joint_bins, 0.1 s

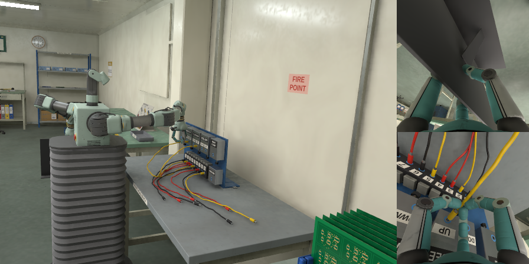R joints 95 0 -85 61 124 -114 4, 591 48 184, 11 1 -99, -7 100 0, 5, tips 0 -12 133, 10 7 132, -7 5 133. L joints 78 147 -107 112 -123 67 -136, -64 678 51, -2 25 -97, 3 -97 -25, 0, tips 0 7 146, 5 -6 146, -4 -6 145. Torso joints 377. Base. Camera -171 -1944 650, 40 90 -18, 92 -39 6

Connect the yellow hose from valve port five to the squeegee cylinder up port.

128 127 128 125 127 128 126 0 128 128 128 128 128 128 128 128 128 128 128 128 128 128 128 128 103 128 128 128 128 128 128 128 128 128 128 128 128 128
